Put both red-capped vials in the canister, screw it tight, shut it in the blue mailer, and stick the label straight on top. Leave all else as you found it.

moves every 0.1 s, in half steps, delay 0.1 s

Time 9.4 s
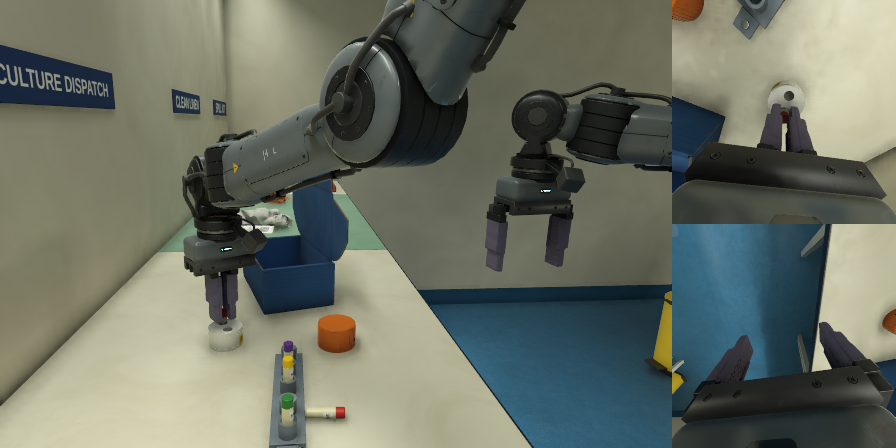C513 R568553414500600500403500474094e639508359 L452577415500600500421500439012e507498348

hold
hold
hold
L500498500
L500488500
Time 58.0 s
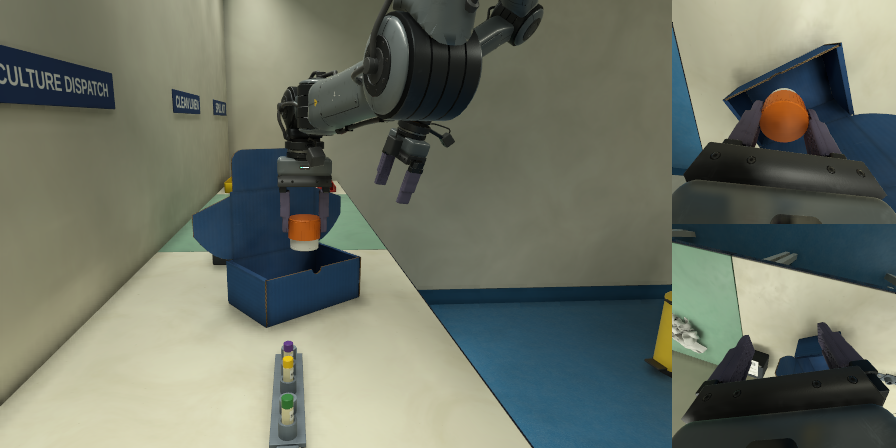C513 R526540499475595519541528413090e599441535 L481550452500600500401500490057e516488369

Le491498504
L500504502
L493514503
L494530509
L492552514e471490516
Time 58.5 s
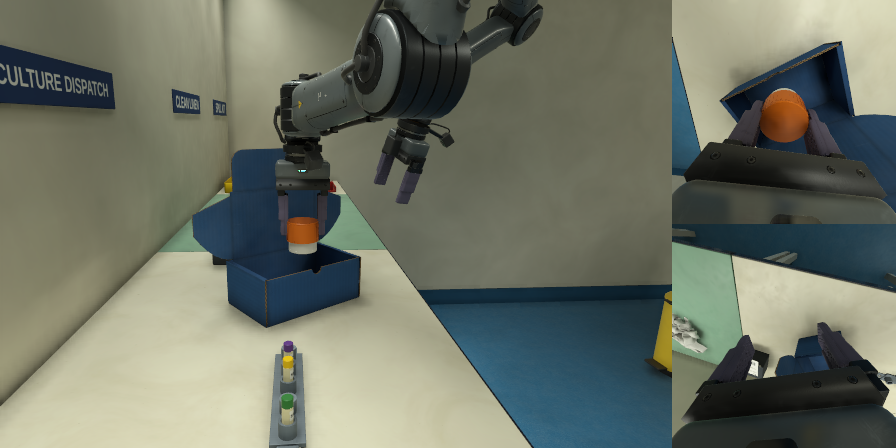C513 R526540499475595519541528413090e599441535 L481554453500600500401500490057e513487371

L492572514e461486522
L494580509
L498580502
L500566500
L498546498
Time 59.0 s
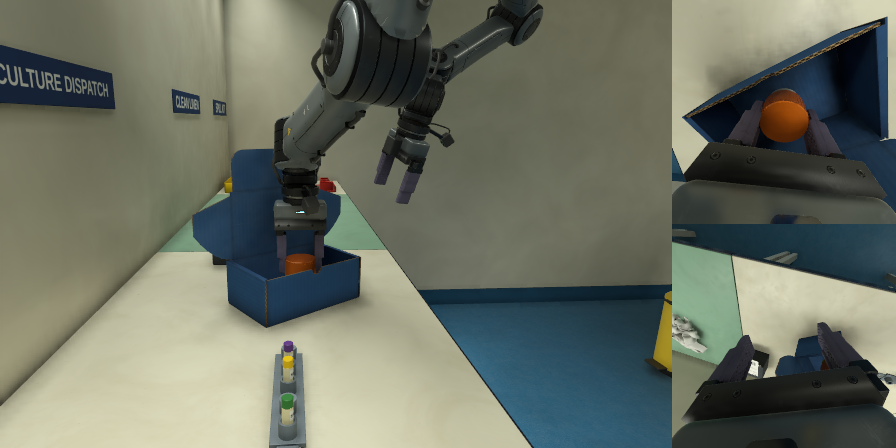C513 R526540499475595519541528413090e599441535 L480574455500600500401500490057e505483378

L498526500e484490513
L500514500500500500512e485492509
hold
hold
hold
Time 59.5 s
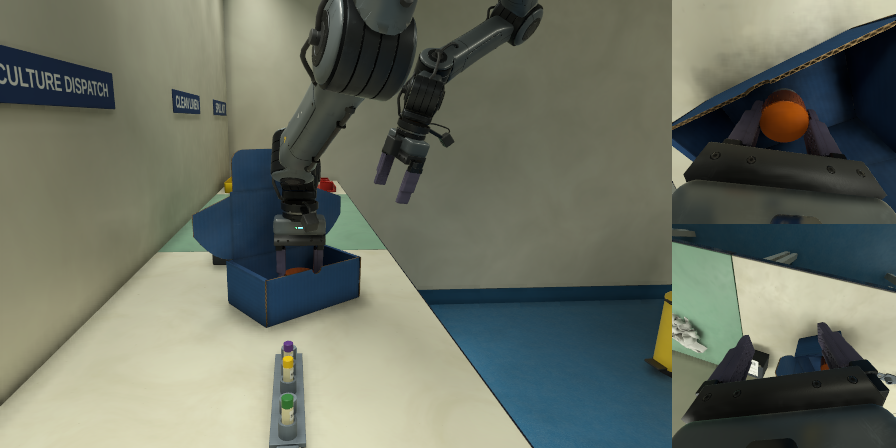C513 R526540499475595519541528413090e599441535 L479578455500600500401500490062e503482380

hold
hold
L500496500
L500482500
L500464498
L501436496500502500500
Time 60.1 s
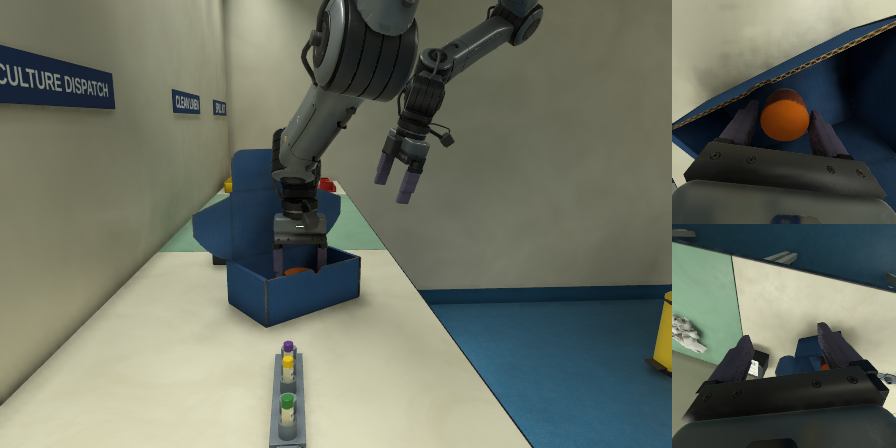C513 R526540499475595519541528413090e599441535 L479575455500600500401500490069e504483377

L500416488502504500520
L492408469502512502500
L479410447504522501500
L464416432504530501500
L446422423505536503500
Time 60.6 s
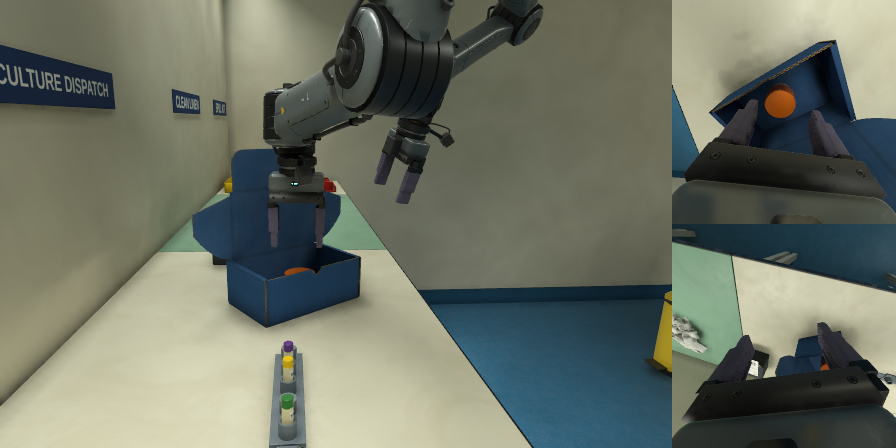C513 R526540499475595519541528413090e599441535 L477552447500600503400499502085e514488365

L429432426507538505500
R496500501 L414446433507536505500
R484498499495500497500 L399462450505536505500
R465498499493500493500 L388478469505536505500
R439500500488500488500 L382496490505536507500
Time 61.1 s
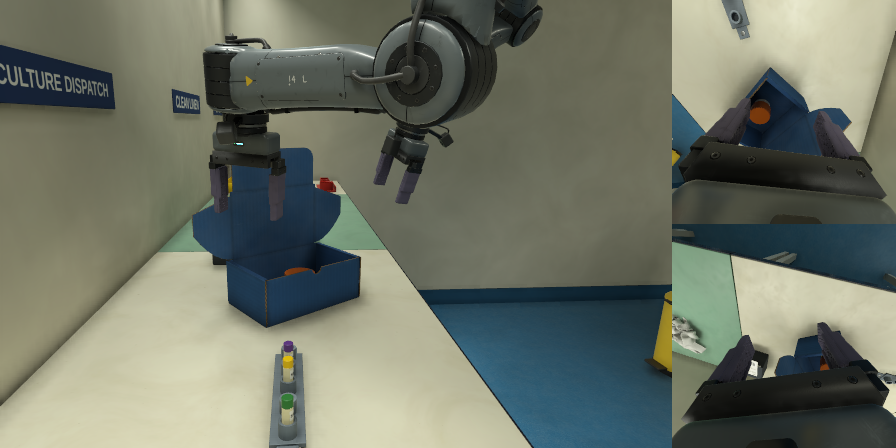C513 R524540499476596517542526413090e596444534 L454538430497599510407494535089e515488370

R429500500485500487500 L391510505505532507500
R441500499488502488500 L419512512503524506500
R463502499490502492500 L456510513503514504500
R484504501495500495500 L483508509502506502500
R492502502 L494504503
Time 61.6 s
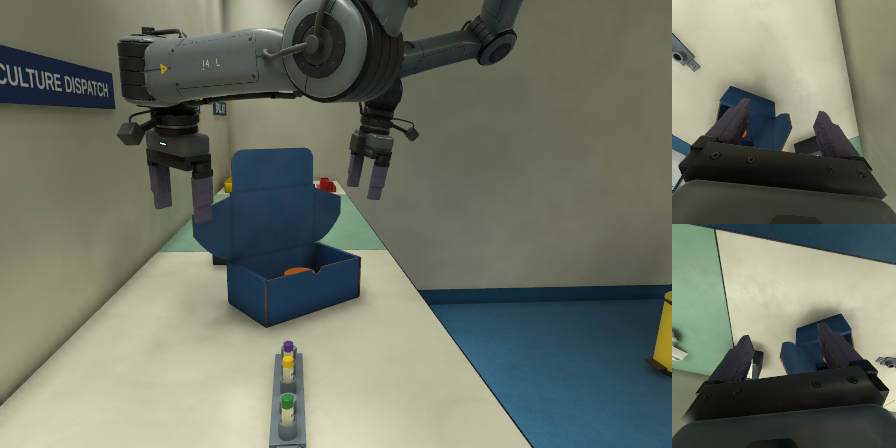C513 R510540499485599506543512410090e583453531 L433540432496599515417489555089e496483368

L498502500
L500500500500500500500
hold
L500500502
R500500498500500500486 L502502502500502500486
